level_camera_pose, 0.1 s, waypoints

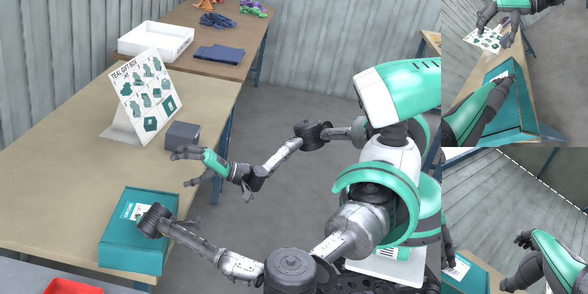R -26 711 1076, -90 44 5, -44 -90 -1, 84, tips 15 -3 124, 21 96 125, 4 96 125, -12 97 122, -27 96 107. L -65 825 875, 0 100 7, 12 7 -99, 29, tips 56 -104 74, 26 -141 100, 5 -154 101, -18 -145 98, -40 -123 85. Base. Camera 1683, 6 50 86, 99 -12 0
R493678519410544505456410499084t500500500i500500500m500500500r500500500l500500500 L484706469500600507512507401029t500500500i500500500m500500500r500500500l500500500 B500500500

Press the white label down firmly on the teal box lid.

R493678519410544504456410500083t500501500i500499500m500499500l500499500 L484712469500600508512508401029i501497496m500501501r500499498
